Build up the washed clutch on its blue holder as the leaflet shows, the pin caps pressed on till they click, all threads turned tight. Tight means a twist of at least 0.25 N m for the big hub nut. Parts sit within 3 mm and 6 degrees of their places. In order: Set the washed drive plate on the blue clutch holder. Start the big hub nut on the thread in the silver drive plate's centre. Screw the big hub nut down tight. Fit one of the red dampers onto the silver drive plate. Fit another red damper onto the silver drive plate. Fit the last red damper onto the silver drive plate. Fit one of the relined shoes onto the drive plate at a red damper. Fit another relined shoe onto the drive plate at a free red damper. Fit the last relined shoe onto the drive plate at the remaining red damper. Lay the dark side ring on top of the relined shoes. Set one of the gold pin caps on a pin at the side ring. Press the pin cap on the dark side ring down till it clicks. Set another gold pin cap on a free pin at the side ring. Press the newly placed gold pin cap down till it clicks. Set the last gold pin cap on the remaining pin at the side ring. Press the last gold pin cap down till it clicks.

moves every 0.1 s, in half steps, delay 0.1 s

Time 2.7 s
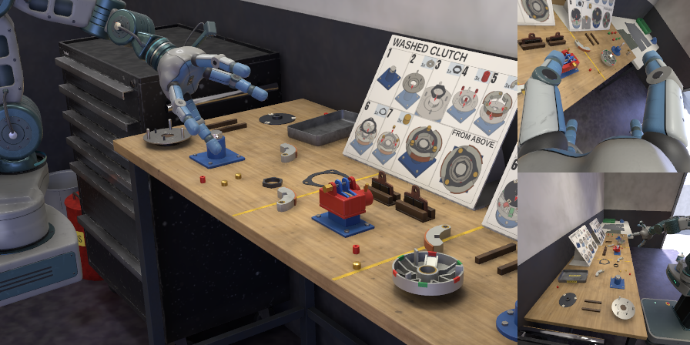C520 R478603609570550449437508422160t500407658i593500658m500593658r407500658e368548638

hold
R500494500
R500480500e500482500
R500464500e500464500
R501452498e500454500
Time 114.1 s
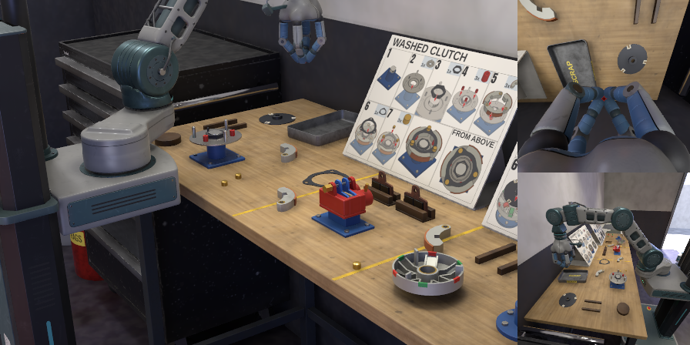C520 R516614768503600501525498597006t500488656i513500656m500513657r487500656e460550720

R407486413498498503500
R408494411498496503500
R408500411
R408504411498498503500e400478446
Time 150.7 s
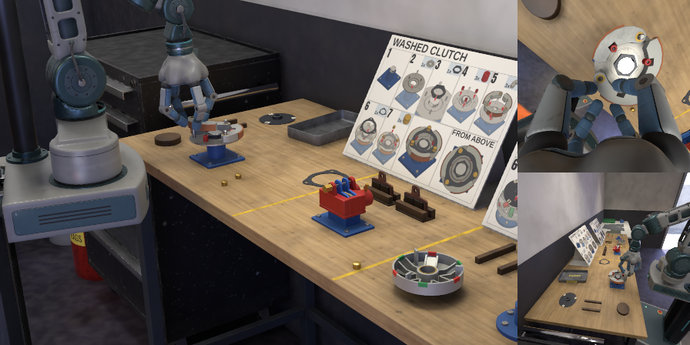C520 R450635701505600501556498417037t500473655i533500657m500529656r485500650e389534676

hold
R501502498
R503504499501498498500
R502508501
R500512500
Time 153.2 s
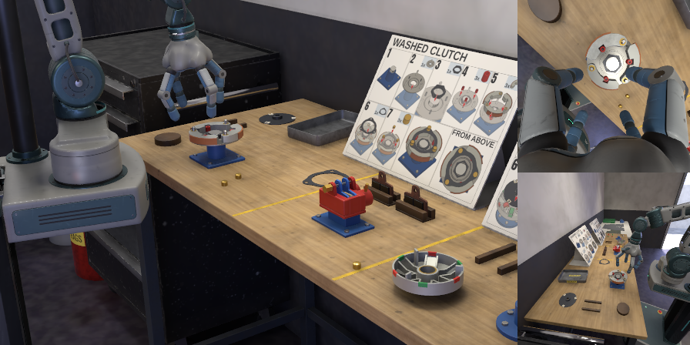C520 R456623699511599508564499423099t500441658i561500657m500559658r442500658e384535675

R625464446510456464500e544498528
R627480445501458463500e567496521
R627494445492460463500
R631504447485460466500
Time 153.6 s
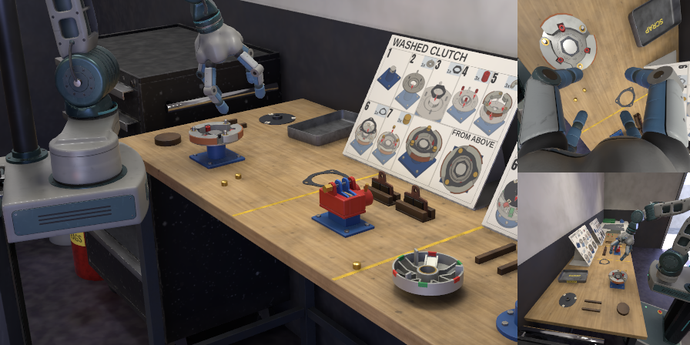C520 R482615688531593519583484446099t500441658i560500657m500559658r441500658e392535680

R629514446477460480500
R628524448470462496500
R625546453467462520500
R615570459468462539500
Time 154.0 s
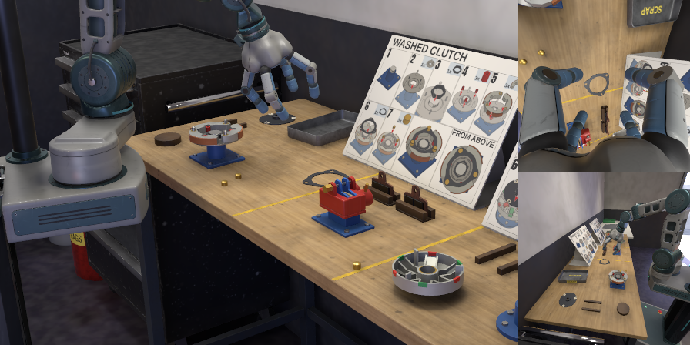C520 R509619677534593513592469476099t500441658i560500657m500559658r441500658e415534677

R590596469474468545500
R560612482483478541500
R528600491489488526500e604556501
R509574496496496511500e552540503
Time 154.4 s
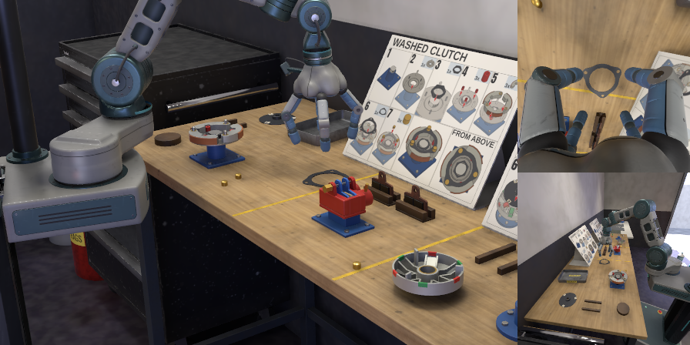C520 R526642670501600501600499501100t500441658i560500657m500559658r441500658e459547674

R499538502
hold
R500502500498500499500
hold
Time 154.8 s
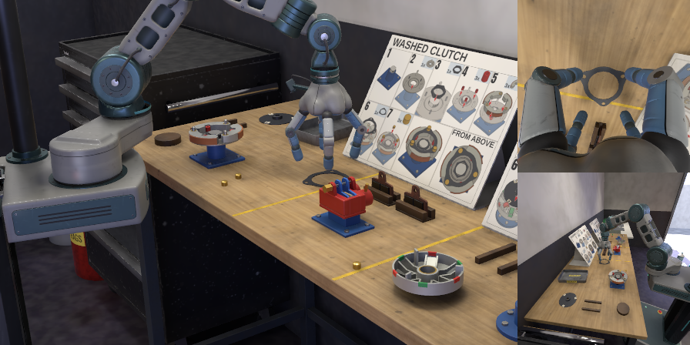C520 R526647671500600500600500501100t500441658i560500657m500559658r441500658e461550674

hold
hold
R500516500
R497534501
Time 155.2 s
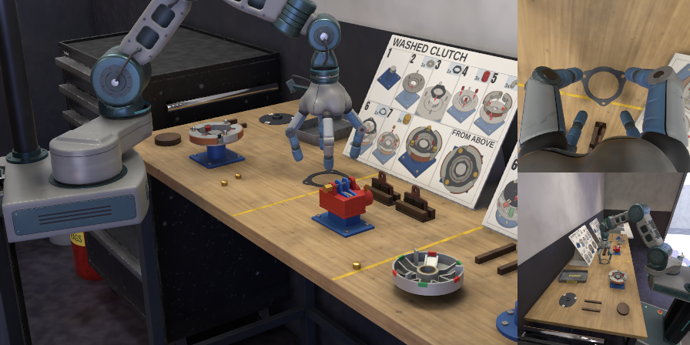C520 R526648671500600500600500501100t500441658i560500657m500559658r441500658e462550674

R497542501
R498538499
R500532500
R500526500
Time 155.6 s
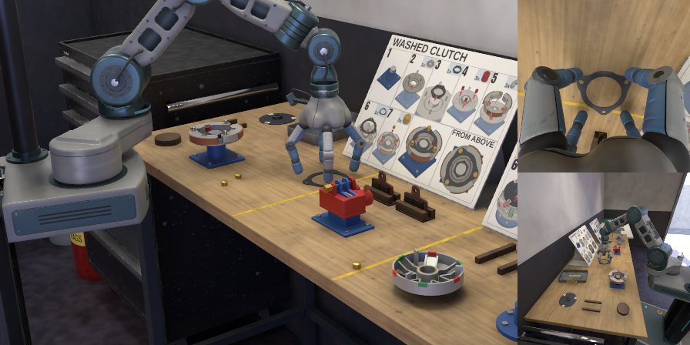C520 R525655671500600500600500501100t500441658i560500657m500559658r441500658e464552674

R500514500
hold
hold
R500500500t500506500i494500500m500494500r506500500
Rt500512500i488500500m500488500r512500500
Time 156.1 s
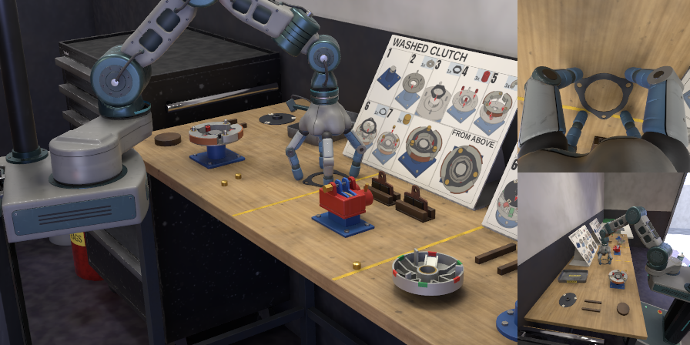C520 R525658671500600500600500501100t500441658i560500657m500559658r441500658e465553674

Rt500512500i488500500m500488500r512500500
Rt500512500i488500500m500488500r512500500
Rt500503500r507500500
Rt500504499i495500499m500494499r506500499
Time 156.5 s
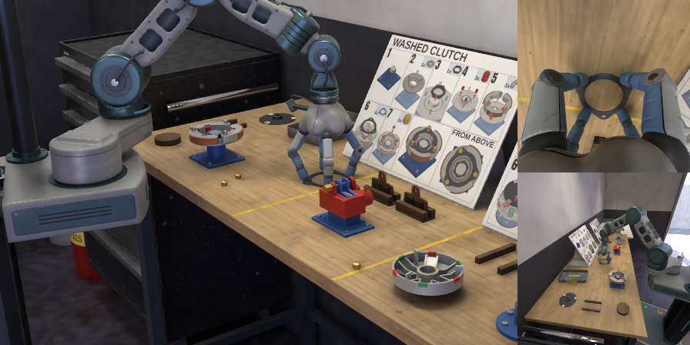C520 R525658671500600500600500501076t500453658i548500657m500548658r452500658e465553674

Rt500508498i489500498m500488497r512500497
Rt500511497i485500496m500483495r517500495
Rm500483496
R500498500
R500494500r517500496
R500482500
R500470500
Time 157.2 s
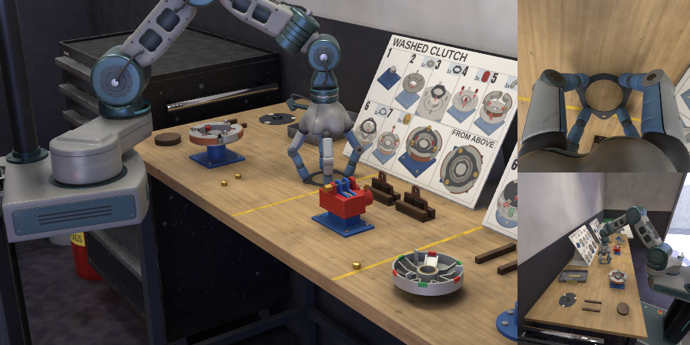C520 R525656671500600500600500501076t500454657i547500657m500548658r452500658e464553674

R500466500
R501470498
R501482498
hold
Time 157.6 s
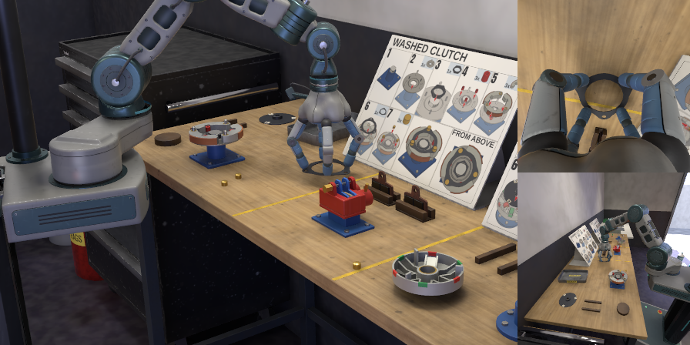C520 R525651671500600500600500501076t500454657i547500657m500548658r452500658e463551674

hold
hold
R499474502
R495446504
R482420510500502500500
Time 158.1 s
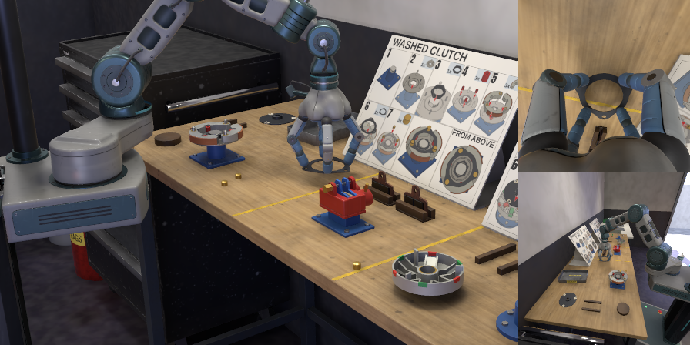C520 R525649671500600500600500501076t500454657i547500657m500548658r452500658e462550674

R466410522500504500500
R444418537500508500500
R425434549502510501500
R413456558502510501500
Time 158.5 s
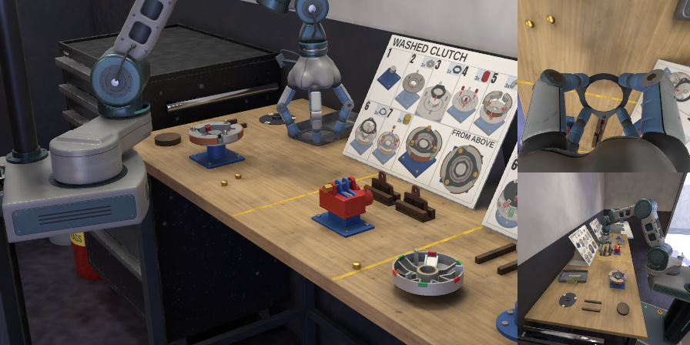C520 R516630677501600500600499497076t500454657i547500657m500548658r452500658e445541677

R408472562499510502500
R405482563499510502500
R405488563502510501500
R405496563502510501500
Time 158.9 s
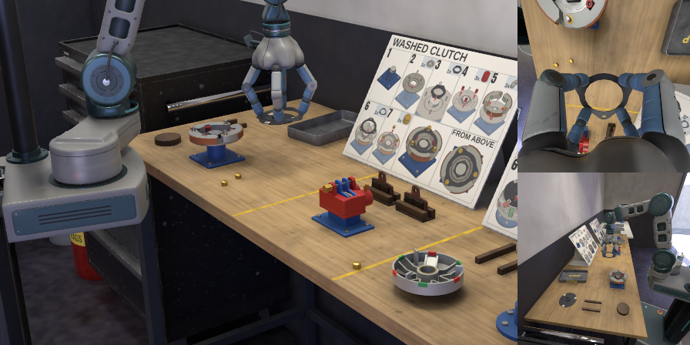C520 R499624688501600500600499490076t500454657i547500657m500548658r452500658e431537681

R405500563499510502500
R404504564499510502500
R405510563502512501500
R411524557502512501500
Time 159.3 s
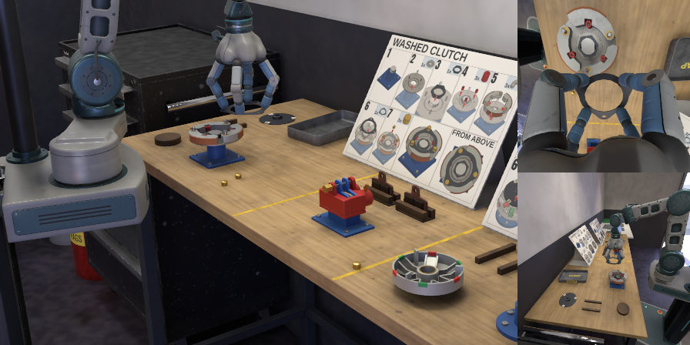C520 R479624701501600500598499483076t500454657i547500657m500548658r452500658e413535682

R422538549502510501500
R450548533
R480550514
R496532502499500502500
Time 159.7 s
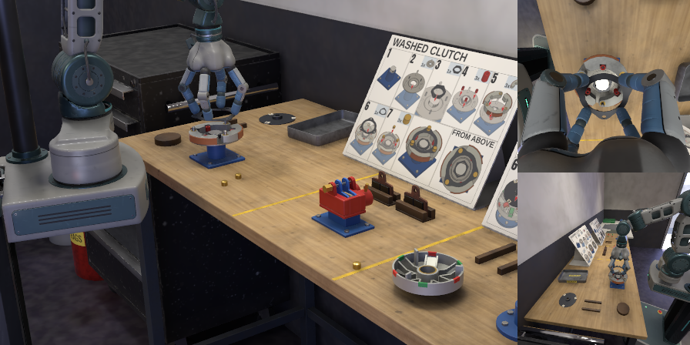C520 R463633712501600501597500476076t500454657i547500657m500548658r452500658e406535683

hold
R500500500
hold
hold
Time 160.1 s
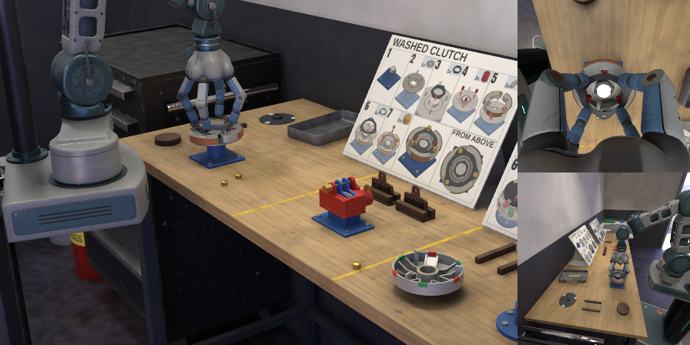C520 R463636712500600500597500476076t500454657i547500657m500548658r452500658e407535683

hold
hold
R500502500
R500506500501500498500
R500512500
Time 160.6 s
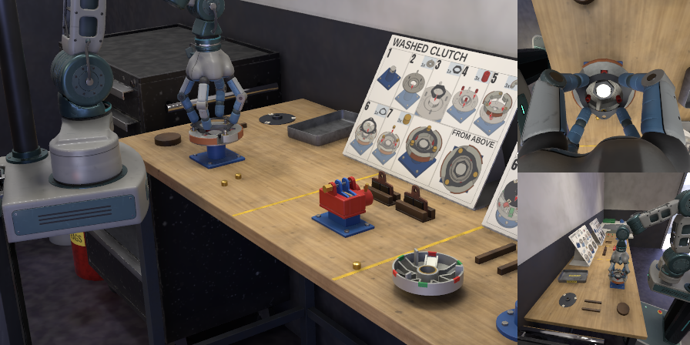C520 R463636712500600500597500476076t500454657i547500657m500548658r452500658e407535683

R500514500
R502516501e503506506
hold
R501502498
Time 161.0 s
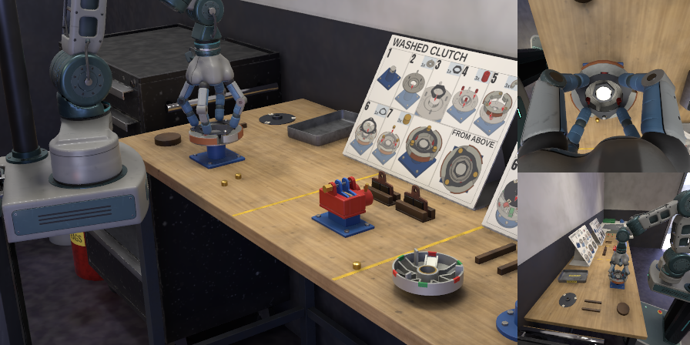C520 R463639712500600501597500476075t500454657i547500657m500548658r452500658e407535684

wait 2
Rt500509498i487500497m500485496r515500496
Rt500502499i494500499m500492498r508500498
Rt500496500i503500500m500501499r499500499
Rt500493500i506500500m500504500r496500500
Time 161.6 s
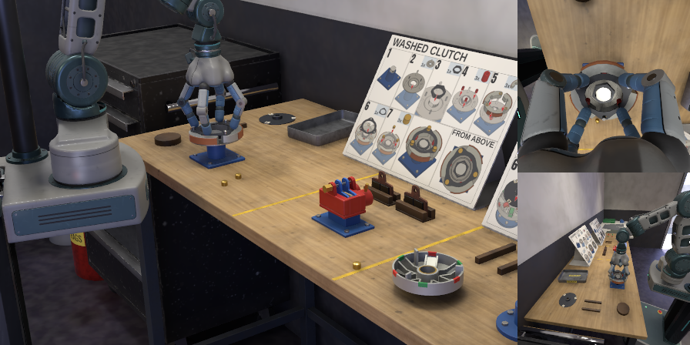C520 R463639712501600501597500476075t500454657i547500657m500549658r452500658e407536684

Rt500493501i507500500m500505500r495500500
R500500500i505500500m500504500
Rt500499500i502500500r498500500
hold
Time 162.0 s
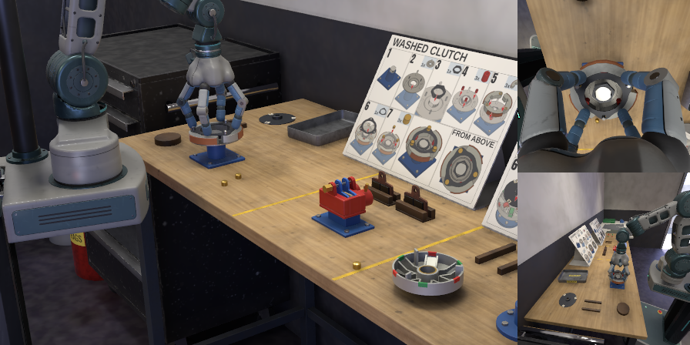C520 R463639712501600501597499476086t500447658i553500657m500553657r448500657e407536684

R500488500t500512500i488500500m500488500r512500500
R500464500
R507446481510494492500t500512500i488500500m500488500r512500500
R518440450521486480500t500512500i488500500m500488500r512500500
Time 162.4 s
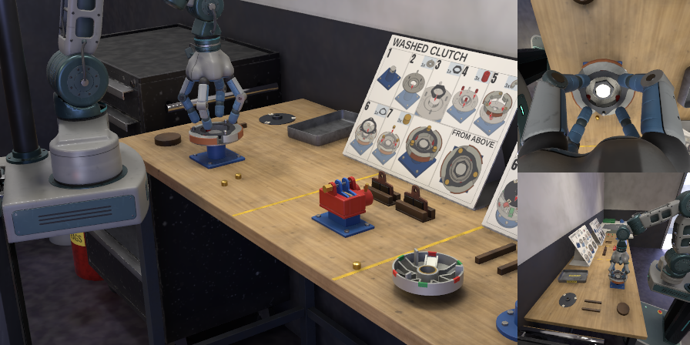C520 R463634712502600502597499476067t500458658i544500657m500544657r457500657e406535684

R529452419520480477500t500512500i488500500m500488500r512500500
R539476402506476482500t500512500i488500500m500488500r512500500
R546506397491474495500t500506500i488500500m500488500r511500500
R545528399484474507500t500506500i495500500m500495500r505500500
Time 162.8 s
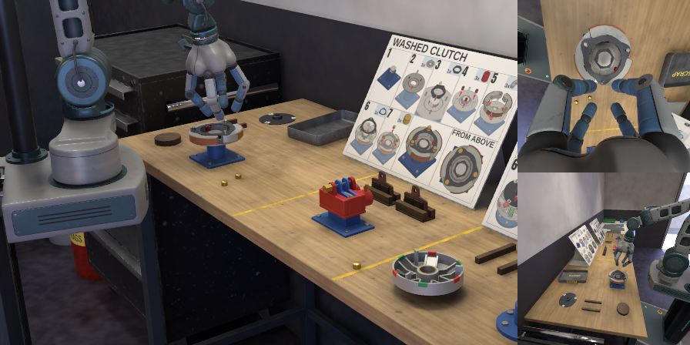C520 R471627692513598511599487493037t500472658i529500657m500529657r472500657e397534679

R538552416482478515500t500504500i495500500m500495500r505500500
R527578442483484518500t500504499i496500499m500496499r504500499
R516584470486490515500t500501500i498500500m500498500r502500500
R505568487492494509500i499500500
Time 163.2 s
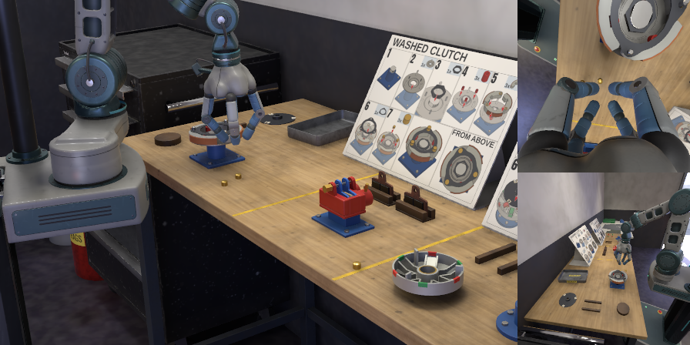C520 R477639679502600502600497506028t500477657i524500657m500524657r476500657e412535679

R500542496
R498518499
R500504500
hold
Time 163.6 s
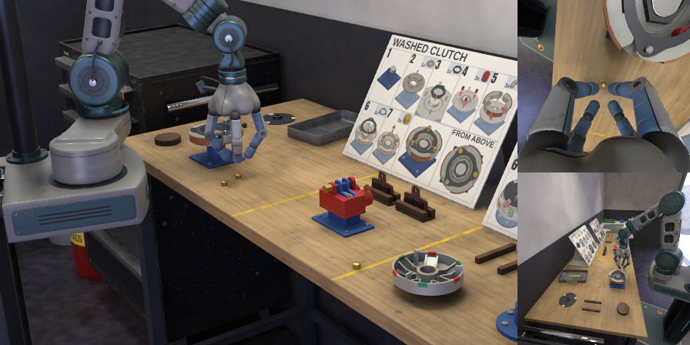C520 R477647678500600500600500508029t500476658i524500657m500524657r476500657e421536679

hold
R500518500
R500536500e522510502
R500544500e528514500
R500540500e525512501
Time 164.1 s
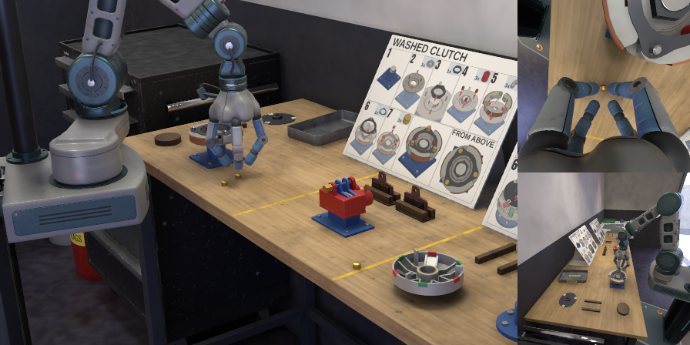C520 R477652678500600500600500508029t500476658i524500657m500524657r476500657e424537679

R500534500e523508500
R500526500e519506499
R500514500e511504502
R498506499e499504497
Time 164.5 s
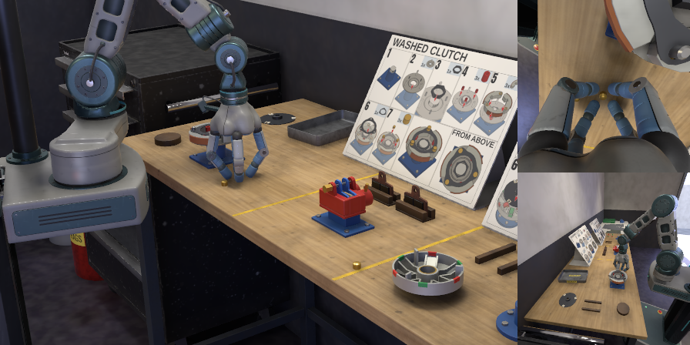C520 R477658678500600500600500508029t500476657i524500657m500524657r476500657e429539679

Rt500512500i489500500m500488500r512500500
hold
Rt500507500i494500500m500493500r506500500
Rt500505497i493500497m500494497r506500497
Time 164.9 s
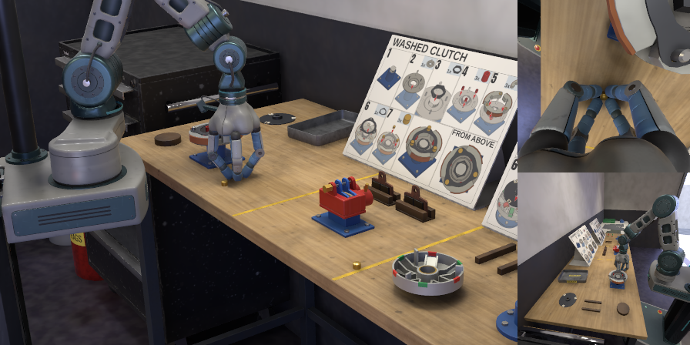C520 R477658678499600500600501508012t500484658i516500658m500515658r485500658e429539679

Rt500505497m500495496r506500496
R504506500m500495497r506500497
Rt500503499r505500498
R503502499
hold
R502500501
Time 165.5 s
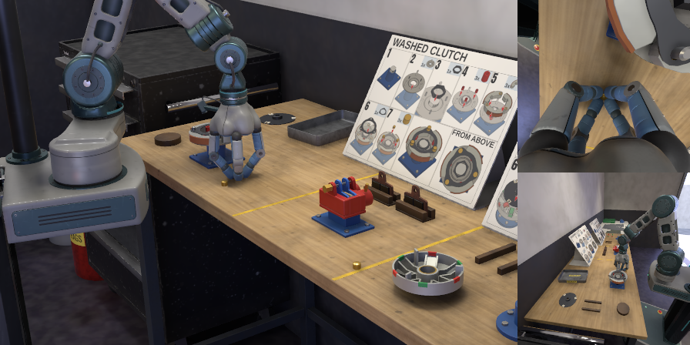C520 R477658678500600500600500508010t500485657i515500657m500514656r486500657e429539679

R502492501
R500478500
R498468499
R500468500
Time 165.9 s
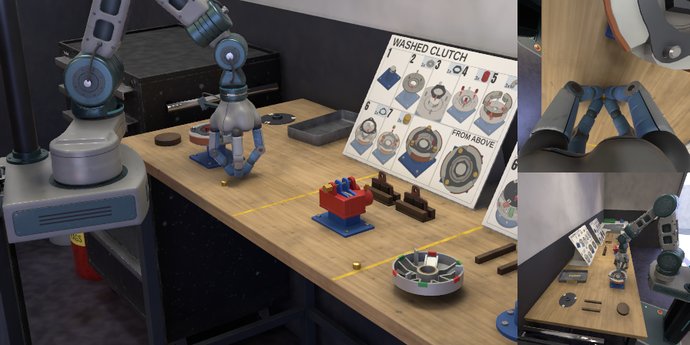C520 R477655678500600500600500508010t500485657i515500657m500514656r486500657e427539679

R500476500
hold
hold
hold
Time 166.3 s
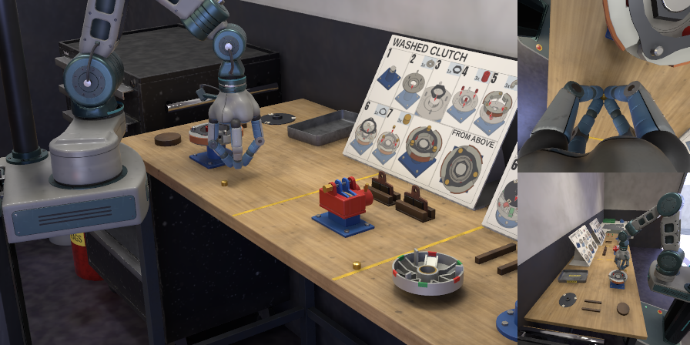C520 R477651678500600500600500508010t500485657i515500657m500514656r486500657e423537679

R502470501500502500500
R501436503
R498406508500504500500
R493394519500510500500
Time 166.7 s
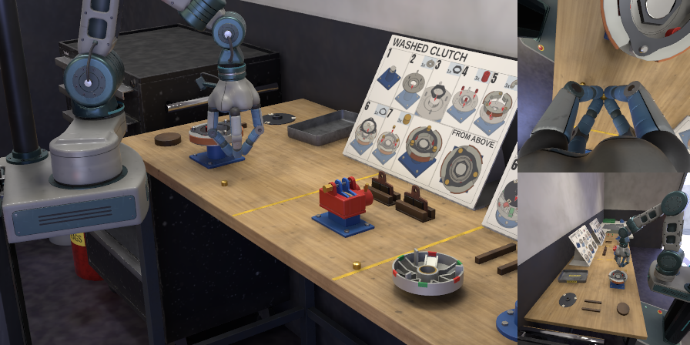C520 R477642678500600500600500507010t500485657i515500657m500514656r486500657e419536679

R485402549500520500500
R475428578499530502500
R471478592499536502500
R471524589502536501500
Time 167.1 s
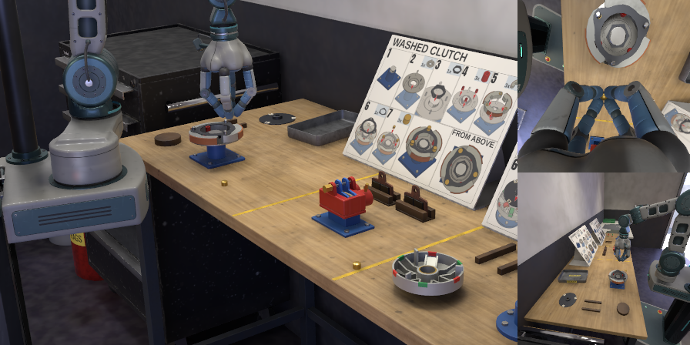C520 R473625690501600500600499490010t500485657i515500657m500514656r486500657e407534680

R480554558502524501500
R492558525502510501500
R500538504
R500514500
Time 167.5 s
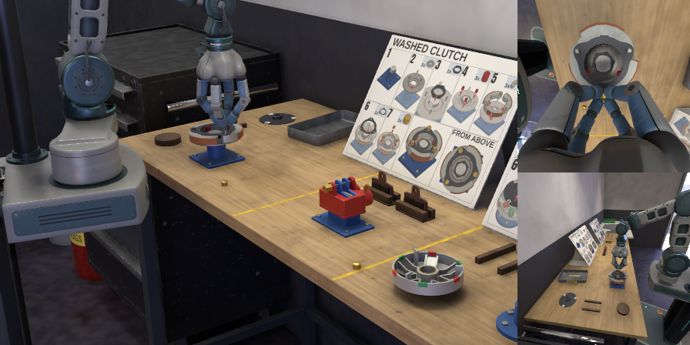C520 R470635700500600500597500476010t500485657i515500657m500514656r486500657e409535682

Ri495500498m500496499
hold
hold
R498502499
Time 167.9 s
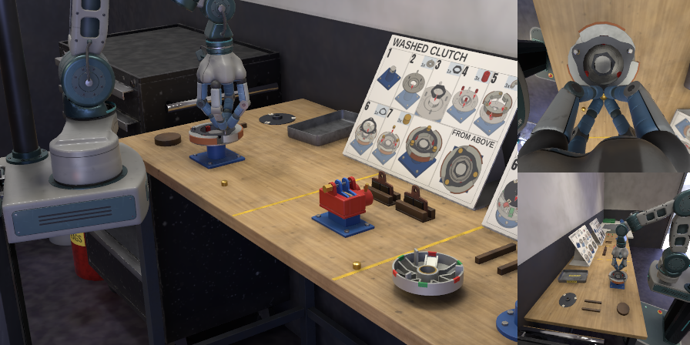C520 R470635700500600500597500476010t500485657i515500657m500515657r486500657e409535682

R498504499m499497498
R500506500t500502499
R500508500
R500510500i496500498r504500498
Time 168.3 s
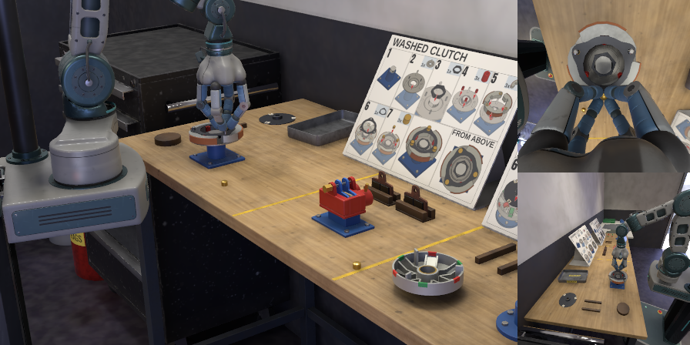C520 R470637700500600500597500476010t500485657i515500657m500515657r486500657e410535682

R500510500i497500498m500498499r503500498
R500506500t500501500i499500500m500499500r501500500
Rt500499500i501500500m500501500r499500500
Rt500498500i502500500m500502500r498500500
